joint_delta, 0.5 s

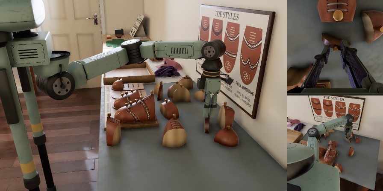R joints -27 100 85 81 81 96 -43, 789 -143 876, 0 0 -100, -21 -98 0, 26. Torso joints 593. Base. Camera 309 -907 1312, 25 89 -39, 96 -28 -1

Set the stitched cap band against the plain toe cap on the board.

R500500500500500500500474
